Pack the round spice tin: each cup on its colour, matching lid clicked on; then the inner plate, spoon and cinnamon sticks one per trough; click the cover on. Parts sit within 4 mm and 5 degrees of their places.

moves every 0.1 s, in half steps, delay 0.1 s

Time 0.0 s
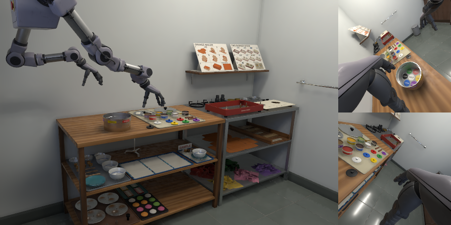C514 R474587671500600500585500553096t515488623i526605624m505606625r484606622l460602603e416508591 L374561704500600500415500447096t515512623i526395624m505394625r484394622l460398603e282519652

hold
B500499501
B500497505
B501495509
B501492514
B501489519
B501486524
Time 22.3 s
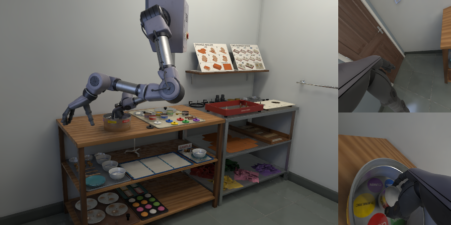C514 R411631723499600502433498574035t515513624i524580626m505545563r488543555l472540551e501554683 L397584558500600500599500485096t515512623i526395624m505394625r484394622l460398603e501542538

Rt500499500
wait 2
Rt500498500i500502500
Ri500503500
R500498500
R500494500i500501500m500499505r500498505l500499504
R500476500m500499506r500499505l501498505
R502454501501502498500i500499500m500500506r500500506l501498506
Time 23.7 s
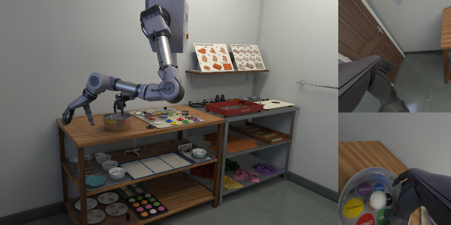C514 R416614726502600505439497579042t515508624i524586626m505544573r489540565l473538559e507553682 L397584558500600500599500485096t515512623i526395624m505394625r484394622l460398603e501542537

R587500561507516492500r500500501
R584506562505514491500
R586506563505516491500
R586506563507516492500
R585506560507516492500
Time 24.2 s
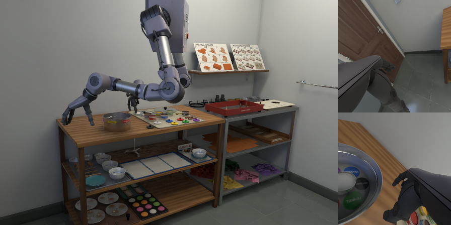C514 R439613743510599510450497587046t515505624i524587626m505544574r489540566l473538559e523549695 L397584558500600500599500485096t515512623i526395624m505394625r484394622l460398603e501542537

R584506562505514491500
R583506561505514491500
R584506559505516491500
R585506560505516491500
R583506561504514493500
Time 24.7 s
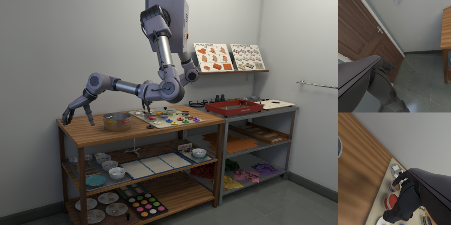C514 R463615760519597512463496593046t515505624i524587626m505544574r489540566l473538559e537540712 L397584558500600500599500485096t515512623i526395624m505394625r484394622l460398603e501542537

R584506562505514491500
R585506560503514490500
R584506559502516492500
R586506563503516490500
R583506561503514490500
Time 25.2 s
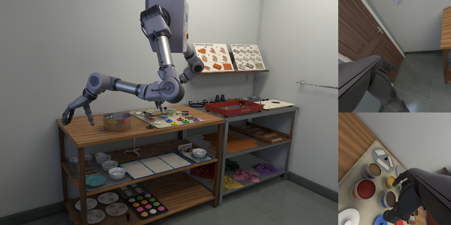C514 R486616777528595512476495597046t515505624i524587626m505544574r489540566l473538559e545527727 L397584558500600500599500485096t515512623i526395624m505394625r484394622l460398603e501542537

R584506562503514490500
R586506563503516490500
R586506563502516492500
R586506563502516492500
R586504563503514490500
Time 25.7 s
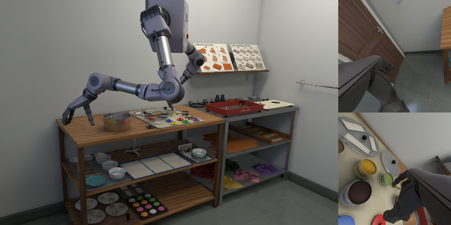C514 R509618794537592509490494599046t515505624i524587626m505544574r489540566l473538559e546518737 L397584558500600500599500485096t515512623i526395624m505394625r484394622l460398603e501542537

R581506560501514489500
R578514556500514491500
R570524551502514492500
R553532540501512494500
R535534524500508496500
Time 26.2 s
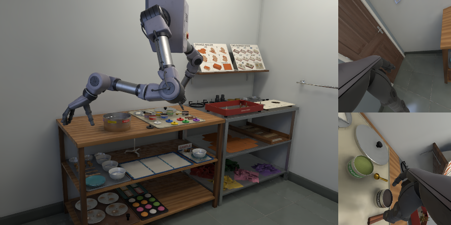C514 R532621810546589505503493600046t515505624i524587626m505544574r489540566l473538559e543519739 L397584558500600500599500485096t515512623i526395624m505394625r484394622l460398603e501542538

R515522511
hold
hold
hold
R501510498501500498500
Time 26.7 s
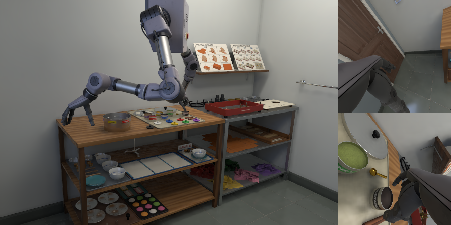C514 R537626814547588503507493600046t515505624i524587626m505544574r489540566l473538559e537525737 L397584558500600500599500485096t515512623i526395624m505394625r484394622l460398603e501542538

R501520498t500501500i500498500
R498524496t500504500i499495500
R498518499t500508500i499492500
R500512500t500510500i499495500
Rt500508500i499495500
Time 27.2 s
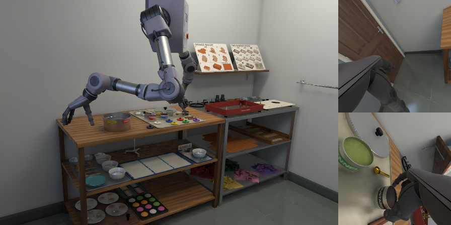C514 R537630813548588504507492599040t515509624i524582626m505544574r489540566l473538559e533530735 L397584558500600500599500485096t515512623i526395624m505394625r484394622l460398603e501542538

Rt501499500i500498500
Rt501503500i499492499m500500499r500500498l500500499
R500496500t501510499i499486498m500500497r500500497l500500497
R495476497500498500500t501513499i499486498r500500497
R484454491500492500500t501516498i499486498m500500497r500500497l500500498
R462444478500484500500i499485498m500500497r500500497l500500498
